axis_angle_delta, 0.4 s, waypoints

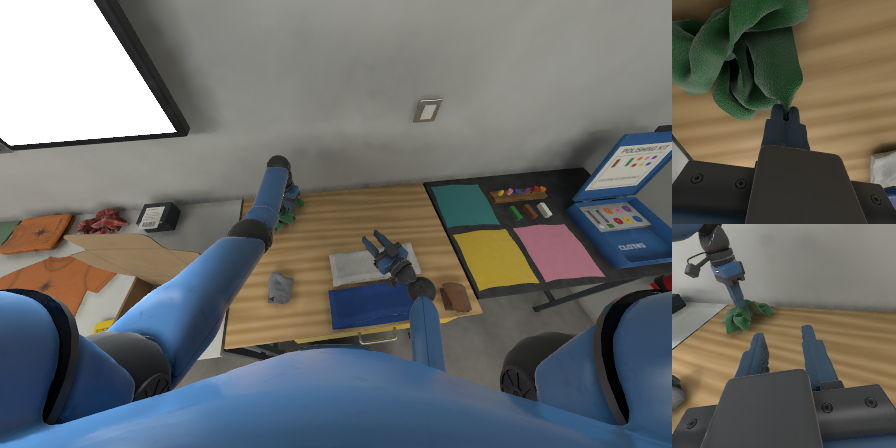R 481 -117 1011, 84 53 -14, 54 -84 0, 37. L 688 194 912, 0 0 -100, -30 -95 0, 4. Base. Head 0 56. Camera 101 0 1657, 56 0 -83, 0 -100 0

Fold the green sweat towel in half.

right position: 0.0 0.0 0.0
left position: 0.0 0.0 0.6; rotation: 0.04 -0.77 -0.64 0.1; gripper: 0.1
base: 0.0 0.0 0.0
